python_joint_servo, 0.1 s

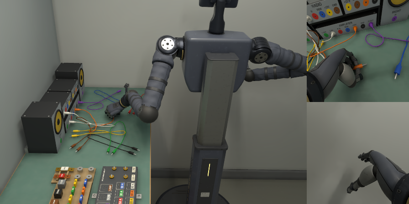R joints 21 73 -71 138 -47 -67 105, 448 -254 203, 71 0 -71, 71 0 71, 96, tips 15 -12 123, 21 106 124, 4 106 125, -13 107 122, -28 104 102. L joints -44 14 26 118 -14 -62 108, 226 520 -5, 40 8 -91, 19 -98 0, 0, tips 18 -35 105, 19 -57 107, 6 -43 72, -10 -40 63, -21 -39 57. Torso joints 833. Base. Camera -1297 324 929, 88 -3 -48, -2 -100 2
right.servo_j([0.370, 1.280, -1.233, 2.402, -0.814, -1.170, 1.833])
right.gripper.move(0.096)
right.move_thumb(0.015, -0.012, 0.123)
right.move_index(0.021, 0.106, 0.124)
right.move_middle(0.004, 0.106, 0.125)
right.move_ring(-0.013, 0.107, 0.122)
right.move_little(-0.028, 0.104, 0.102)
left.servo_j([-0.761, 0.241, 0.447, 2.064, -0.241, -1.082, 1.884])
left.gripper.move(0.000)
left.move_thumb(0.018, -0.035, 0.105)
left.move_index(0.019, -0.057, 0.107)
left.move_middle(0.006, -0.043, 0.072)
left.move_ring(-0.010, -0.040, 0.063)
left.move_little(-0.021, -0.039, 0.057)
torso.move(0.833)
base.move(0.000, 0.000, 0.000)

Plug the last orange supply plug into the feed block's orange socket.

right.servo_j([0.372, 1.279, -1.233, 2.402, -0.813, -1.171, 1.831])
left.servo_j([-0.757, 0.240, 0.445, 2.060, -0.242, -1.082, 1.884])
left.move_thumb(0.019, -0.051, 0.097)
left.move_index(0.021, -0.042, 0.099)
left.move_middle(0.006, -0.043, 0.069)
left.move_ring(-0.010, -0.040, 0.061)
left.move_little(-0.020, -0.040, 0.055)
